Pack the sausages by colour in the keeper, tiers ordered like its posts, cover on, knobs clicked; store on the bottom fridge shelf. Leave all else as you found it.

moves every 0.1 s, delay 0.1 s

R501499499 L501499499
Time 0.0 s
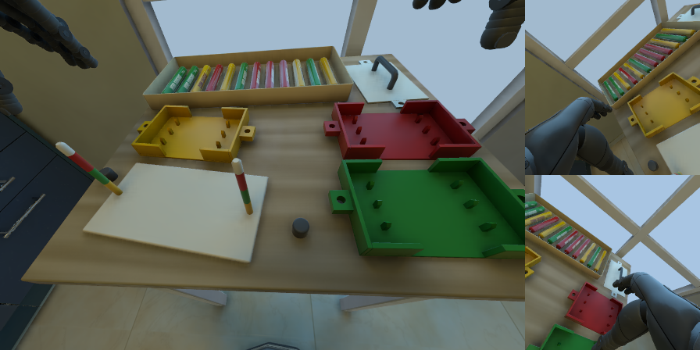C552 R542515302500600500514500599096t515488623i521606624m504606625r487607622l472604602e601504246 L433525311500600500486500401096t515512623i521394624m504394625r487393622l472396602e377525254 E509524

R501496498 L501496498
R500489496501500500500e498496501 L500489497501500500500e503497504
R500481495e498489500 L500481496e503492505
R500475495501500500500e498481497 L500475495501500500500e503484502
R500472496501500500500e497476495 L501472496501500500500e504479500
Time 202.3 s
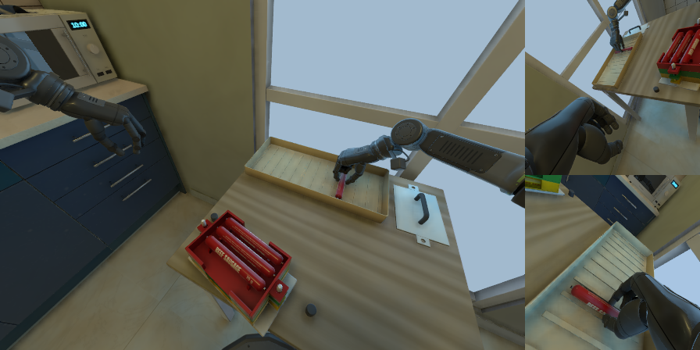C545 R570615359500600500411500545006t515532624i516562625m506543572r490540563l479540557e620555280 L419573344500600499409500459018t515470625i521437626m504437625r487437622l472435609e380557270 E497535

Rm500500497l500500498
Rm500500497r500500497l500501498
R500494499
R499486498m500500497r500501497l500501498
R495477495500498500500e500489499
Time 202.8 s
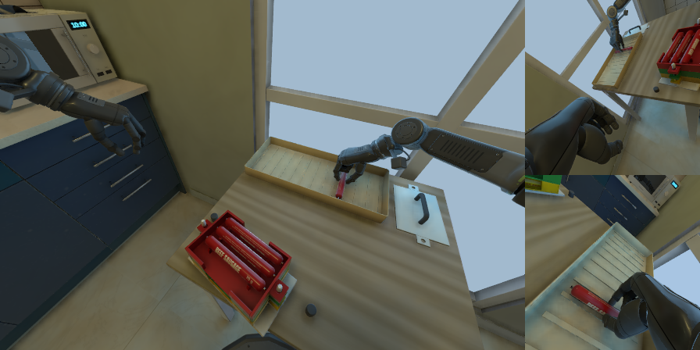C545 R570614359500600500411500545006t515532624i516562625m506544568r490540559l479540554e620555280 L419573344500600499409500459018t515470625i521437626m504437625r487437622l472435609e380557270 E497535

R489471489500494499500m500500497l500501498
R480467482500491499500m500501497r499501498l500501498
R473469476500488498500
R469471472501485498500
R467472470501484498500e497486501
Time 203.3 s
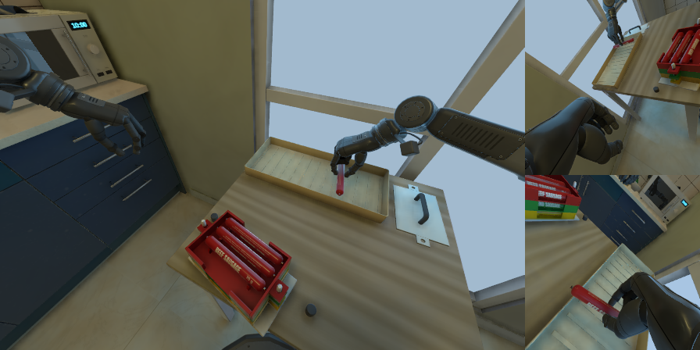C545 R562600352502600500406502533006t515532624i516562625m507544563r490542556l478542551e620549278 L419573344500600499409500459018t515470625i521437626m504437625r487437622l472435609e380557270 E497535

R467472469500485498500
R467474469500485498500
R465479468500484498500
R463486467500484498500
R463492466500484498500e488492511
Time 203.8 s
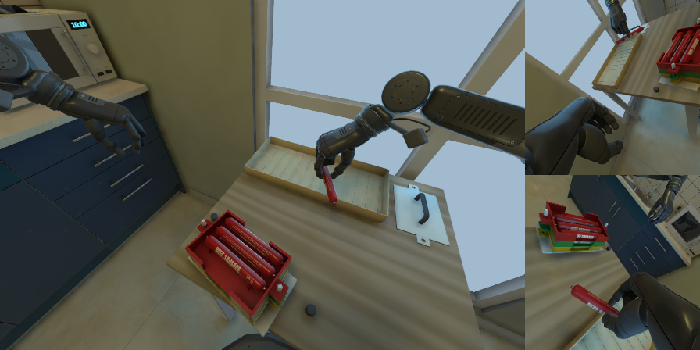C545 R544586336506600503400506504006t515532624i516562625m507545563r490542556l478542551e618542280 L419573344500600499409500459018t515470625i521437626m504437625r487437622l472435609e380557270 E497535

R463496465500483499500e484490513
R462498464500483499500
R461498464500483498500
R461501464500483498500
R461499465500484498500e473490518
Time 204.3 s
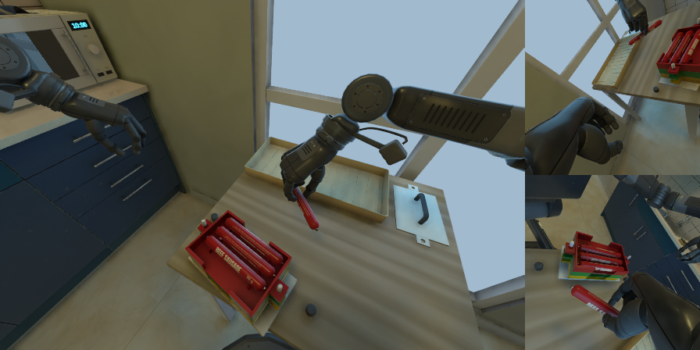C545 R521585316509599506405510470006t515532624i516562625m507545563r490542556l478542551e609538288 L419573344500600499409500459018t515470625i521437626m504437625r487437622l472435609e380557270 E497535

R462500464500484498500
R463502464500483498500
R462504464500483499500
R463505465500484499500e458494517
R463506465500484498500
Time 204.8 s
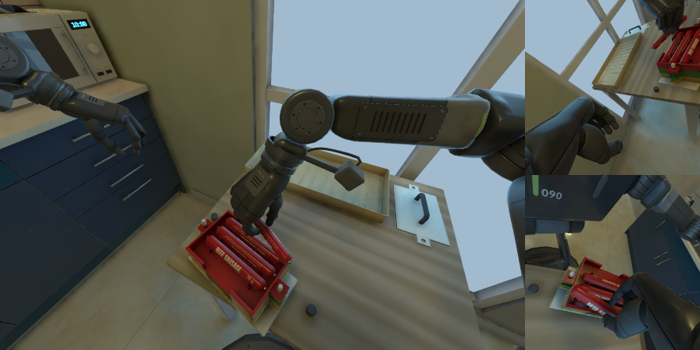C545 R502586299510599509418514444006t515532624i516562625m507545563r490542556l478542551e591534298 L419573344500600499409500459018t515470625i521437626m504437625r487437622l472435609e380557270 E497535

R464506466501484498500
R469505470501486499500
R477503477500489500500e468500506
R486501485500493500500e480499503
R495500493e491499501
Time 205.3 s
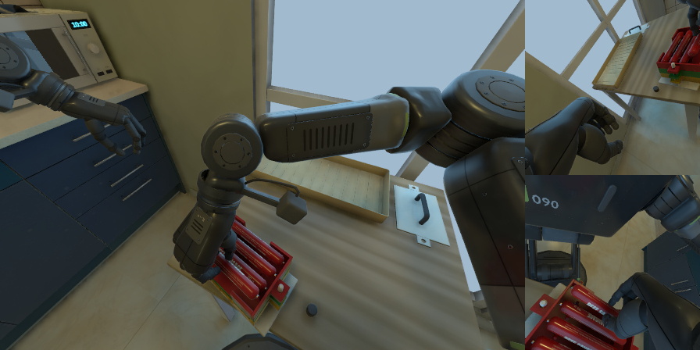C545 R484589282511599513438517424006t515532624i516562625m507545563r490542556l478542551e569532305 L419573344500600499409500459018t515470625i521437626m504437625r487437622l472435609e381557270 E497535

hold
hold
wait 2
R502499500
Rt502513496r500501500
hold
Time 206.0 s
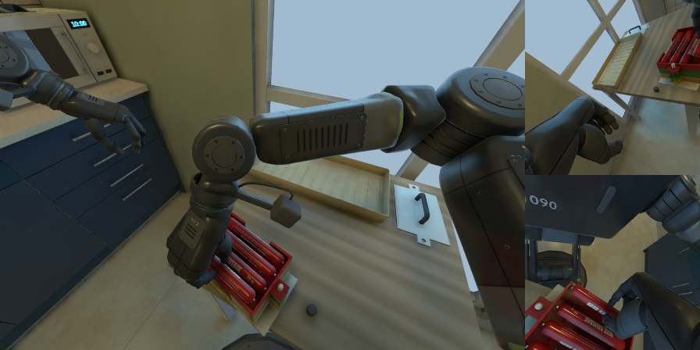C545 R483589281511599513438517423006t515532624i516562625m507545563r490542556l478542551e567532305 L419573344500600499409500459018t515470625i521437626m504437625r487437622l472435609e380557270 E497535

hold
R501502500
R501506500500501500500
R502509500
R502510500
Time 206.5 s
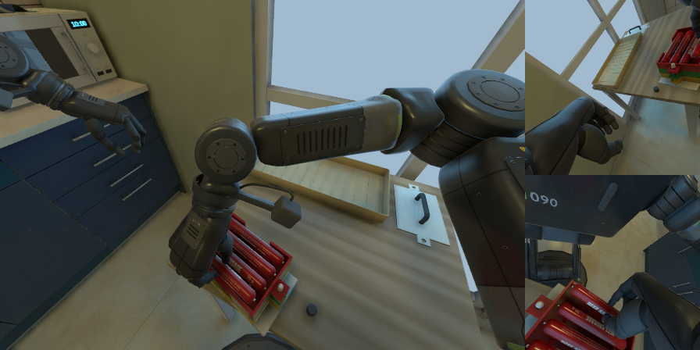C545 R483591281511599513438517423006t516532624i516562625m507545563r490543556l478542551e567533305 L419573344500600499409500459018t515470625i521437626m504437625r487437622l472435609e380557270 E497535

R501512500500500500500
R501512499
R501509499
R501506499
R501503499
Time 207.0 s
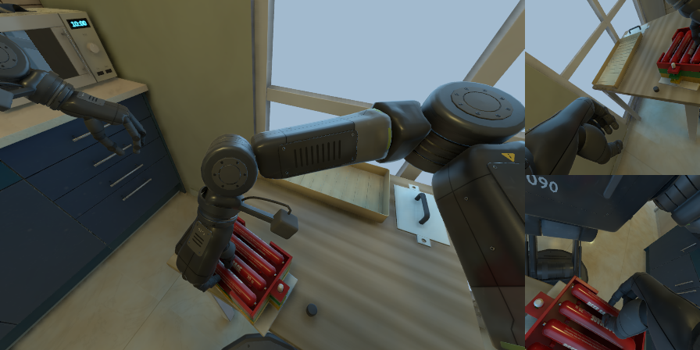C545 R483597282511599513438517423006t516532624i516562625m507545563r490543556l478542551e567536306 L419573344500600499409500459018t515470625i521437626m504437625r487437622l472435609e380557270 E497535

hold
hold
Lt500501500i500498500
Lt500510502i499488502m501507494r501504497l500501500
Lt500525502i497472502m502519476r502518484l503512494
Lt500533500i495465499m502519460r502524465l507524479
